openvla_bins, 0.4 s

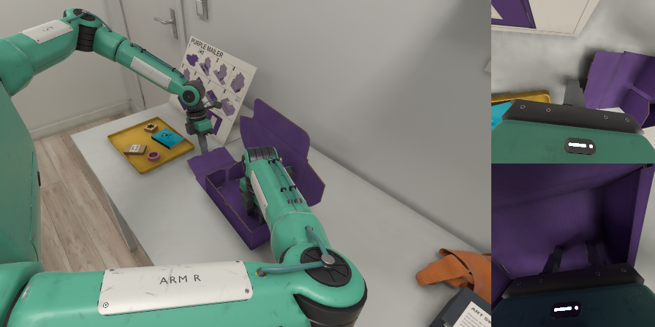R 30 153 810, -2 76 65, 55 56 -63, 46. L -147 -46 1032, 12 88 47, 54 34 -77, 0. Base. Camera 660, 2 -76 -65

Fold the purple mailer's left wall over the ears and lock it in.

128 128 128 128 128 128 107 134 124 113 102 139 114 0 128 128 128
